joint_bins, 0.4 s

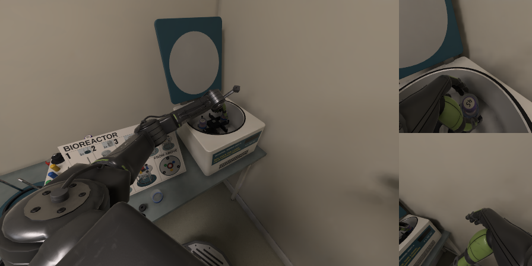R joints -2 56 33 128 -99 71 -117, 420 -308 1140, 29 77 -58, 93 -36 -1, 96, tips 15 -12 123, 21 106 124, 4 106 125, -13 107 122, -28 104 102. L joints 64 29 -55 68 29 -67 87, 716 233 983, 34 -32 -88, -71 -70 -2, 59, tips 15 -10 125, 24 -84 126, 6 -83 125, -10 -41 64, -21 -39 58. Torso joints 458. Base. Head 30 44. Camera 95 40 1431, 63 36 -69, 50 -87 0

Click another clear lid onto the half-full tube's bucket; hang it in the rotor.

128 128 128 128 128 128 128 255 128 128 128 128 128 128 128 128 128 128 128 128 128 128 128 129 128 129 129 129 126 128 157 128 128 128 128 128 128 128 128 128 128 129 129 128 128 129 128 128 128 128 128 128
